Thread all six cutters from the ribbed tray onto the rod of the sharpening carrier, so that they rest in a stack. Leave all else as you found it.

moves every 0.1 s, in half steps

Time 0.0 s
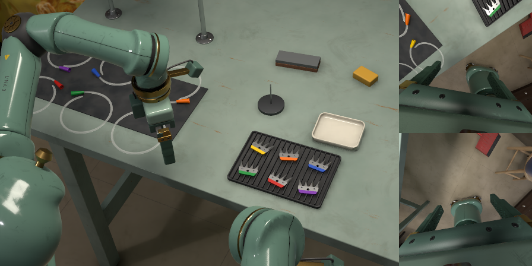C549 R505729355499600500524500403110e493683284 L459739456499600500524501403110e398696491

R499498498 L500498500500500500484
L514502505502494499500
L538506511502484496480e527504499
L569510521504476492500e545502496
L592514528506470491484
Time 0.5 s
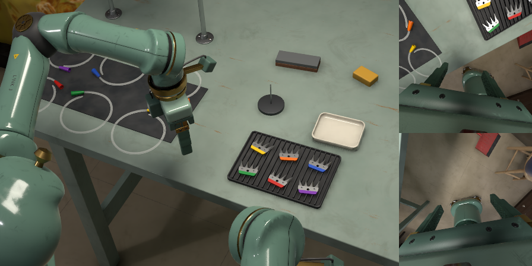C549 R505729355499600500524500403110e493683284 L467741458502600502533501406079e403696490

L604516531507466490500
L608516533506466488484
L608516533506466488500
L605520533506466488500
L596530530507464487500
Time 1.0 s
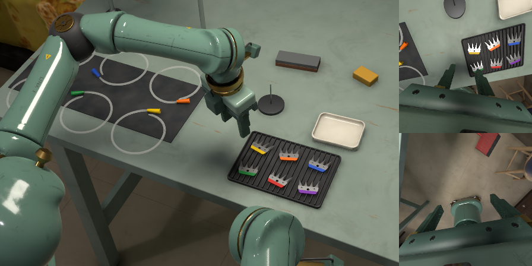C549 R505729355499600500524500403110e493683284 L495746467508599508560502420047e422694485

L582540525507466487500
L557542519506470488500
L528538511506478491500
L509526506502488493500
hold
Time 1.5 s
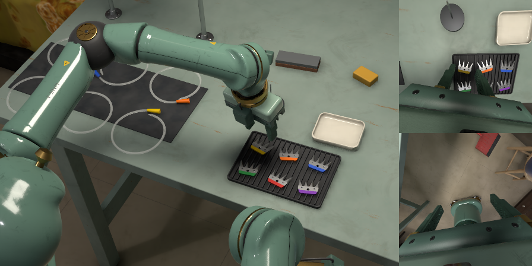C549 R505729355499600500524500403110e493683284 L507756471512598515577500436047e431697482

hold
L500498500502500499500
hold
hold
L497498500
hold
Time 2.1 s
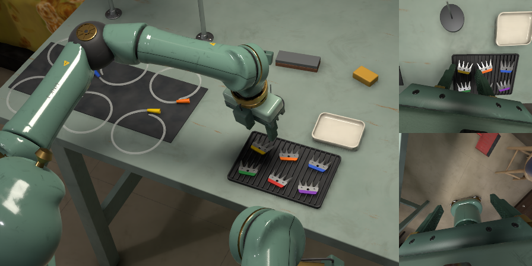C549 R505729355499600500524500403110e493683284 L507756471513598515577500436047e431698482

hold
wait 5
L498516497
L498536497500502500500
R498500501 L499542498
L499536498498502501500
